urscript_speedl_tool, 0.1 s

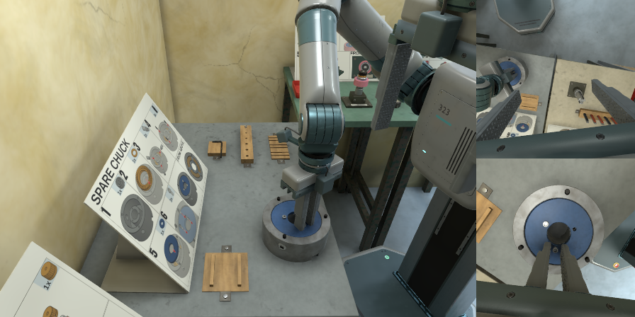R 151 570 527, 0 100 0, 84 0 54, 18. L 223 234 340, 0 100 0, 32 0 -95, 128. Base. Camera 648, 0 59 80, 100 0 0

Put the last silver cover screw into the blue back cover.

speedl(in_tool([0.029, 0.006, -0.082, -0.01, 0.01, -0.16]), a=5) # right
rq_move(219) # right
speedl(in_tool([0.000, 0.000, 0.000, 0.00, 0.00, 0.00]), a=5) # left
rq_move(0) # left
set_base([0.000, 0.000, 0.00])
